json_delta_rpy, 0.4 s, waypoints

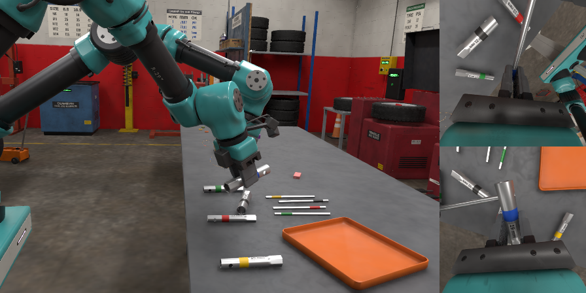R 679 -66 979, 38 14 -91, 34 -94 0, 23. L 681 72 995, -37 -14 -92, -86 -32 40, 7. Camera 414 -835 1233, 25 94 -22, 97 -24 4

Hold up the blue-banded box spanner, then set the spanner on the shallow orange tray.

{"right": {"position": {"x": -0.1, "y": 0.0, "z": 0.5}, "grip": 0.00}, "left": {"position": {"x": 2.1, "y": -3.2, "z": -0.2}, "rotation": {"roll": -1.3, "pitch": 3.9, "yaw": -0.1}, "grip": 0.00}}
